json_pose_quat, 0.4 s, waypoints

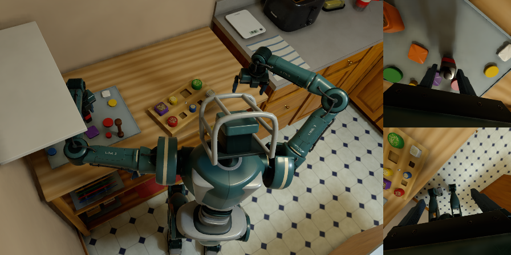R 386 -123 291, 1 0 -100, 0 -100 0, 110. L 366 599 73, 1 0 -100, 74 -67 1, 47. Base. Camera -431 215 1299, 52 -8 -85, 0 -100 10
{"right": {"position": [0.386, -0.123, 0.291], "rotation": [0.002, 1.000, 0.000, 0.004], "gripper": 0.110}, "left": {"position": [0.366, 0.599, 0.073], "rotation": [0.004, 0.915, 0.403, 0.004], "gripper": 0.047}, "base": [0.000, 0.000, 0.000]}

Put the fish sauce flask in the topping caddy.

{"left": {"position": [0.370, 0.605, 0.042], "rotation": [0.003, 0.915, 0.403, 0.006]}}
